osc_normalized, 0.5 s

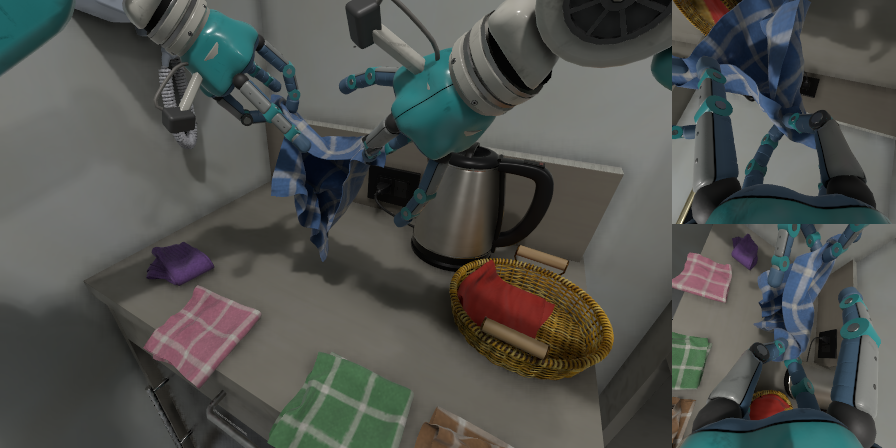R 484 84 396, 46 63 -63, 81 -59 0, 0, tips 0 -3 124, 75 0 122, 0 6 128, -75 0 122. L 540 208 419, 57 -47 -67, -27 66 -70, 0, tips 0 7 120, 83 0 119, 0 -6 119, -76 0 121. Base. Head 17 32. Camera 162 27 507, 81 25 -52, 30 -95 0

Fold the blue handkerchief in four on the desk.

[-0.021, 0.000, 0.099, -0.127, 0.081, -0.058, 1.00, 0.000, 0.000, 0.000, 0.000, 0.000, 0.000, 0.000, 0.000, 0.000, 0.000, 0.000, 0.000, 0.008, 0.022, -0.065, 0.000, 0.000, 0.000, 1.00, 0.000, 0.000, 0.000, 0.000, 0.000, 0.000, 0.000, 0.000, 0.000, 0.000, 0.000, 0.000, 0.000, 0.000, 0.000, 0.000, 0.000]
